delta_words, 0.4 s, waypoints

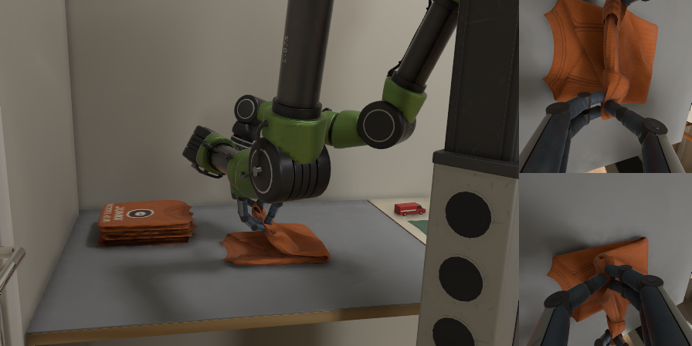R -1 407 1310, 34 94 -2, 93 -34 12, 0, tips 0 -6 142, 12 7 145, -12 9 145. L 19 407 1164, 29 93 22, 93 -33 17, 0, tips 0 7 142, 12 -9 145, -12 -9 145. Base. Camera 1307, 0 24 97, 100 -2 0

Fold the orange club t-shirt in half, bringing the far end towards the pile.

R left 27 down 36 near 4 tipaway 2 tipright 4t500515492i500486493m500484493 L left 27 down 36 near 4 tipnear 1 cw 1 tipright 4t500484492i500513494m500515493 B500500500
